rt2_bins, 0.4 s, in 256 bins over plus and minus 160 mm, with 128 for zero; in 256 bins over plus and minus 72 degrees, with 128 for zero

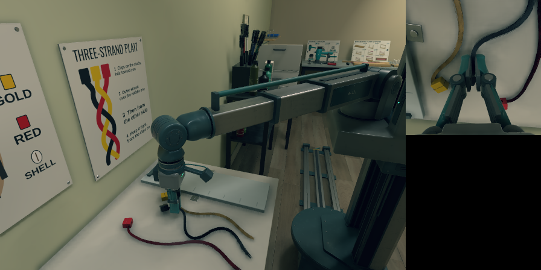R 575 634 815, 0 0 -100, -18 98 0, 4. Base. Camera 314 1060 1271, 34 -83 -43, -93 -37 -2

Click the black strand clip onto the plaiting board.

0 117 113 117 128 128 141 254 128 128 128
